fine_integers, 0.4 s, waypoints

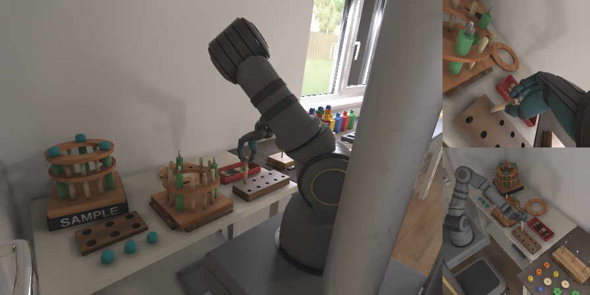R 413 -160 123, 0 -1 -100, 100 9 0, 15, tips 13 25 104, 20 53 106, 6 54 105. Base. Camera -122 392 442, 73 -60 -34, -62 -78 3
41262,-15999,12286,21124,23219,-105,1523,1276,2545,10407,1994,5289,10553,550,5366,10506,0,0,0

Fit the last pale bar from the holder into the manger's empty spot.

41283,-15985,12343,21050,23346,15,1115,1198,2772,10492,1829,5033,10555,372,5022,10507,89,46,5
